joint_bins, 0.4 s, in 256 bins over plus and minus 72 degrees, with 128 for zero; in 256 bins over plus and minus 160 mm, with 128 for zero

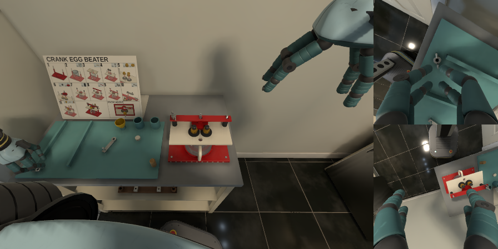R joints 152 29 -120 93 -39 94 142, 403 -117 420, 0 0 -100, 0 100 0, 112, tips 19 -66 131, 19 66 131, -19 66 131, -19 -66 131. L joints 111 130 -113 96 -103 86 12, 175 638 60, 1 -2 -100, 74 68 -1, 12, tips 19 14 131, 19 -14 131, -19 -14 131, -19 14 131. Torso joints 731. Base. Camera 124 25 586, 60 19 -78, 30 -95 0

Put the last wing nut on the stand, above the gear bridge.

128 128 128 128 128 128 128 255 128 128 128 128 128 128 128 128 128 128 128 128 129 128 126 125 127 126 131 26 128 128 128 128 128 128 128 128 128 128 128 128 128 128 128 128
